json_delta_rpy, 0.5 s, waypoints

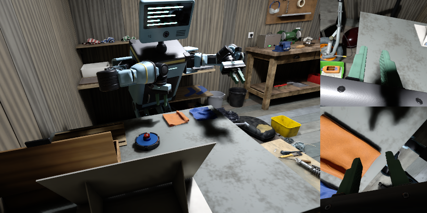R 316 -111 97, 3 -4 -100, -80 -60 0, 40. L 633 163 264, 83 -29 -47, -33 -94 1, 22. Base. Camera 1261 -553 558, -83 38 -42, 44 89 -7

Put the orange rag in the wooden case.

{"right": {"position": {"x": -11.5, "y": 14.3, "z": -81.7}, "rotation": {"roll": 4.7, "pitch": -0.8, "yaw": 0.5}}, "left": {"position": {"x": -0.1, "y": -0.2, "z": -0.1}}}
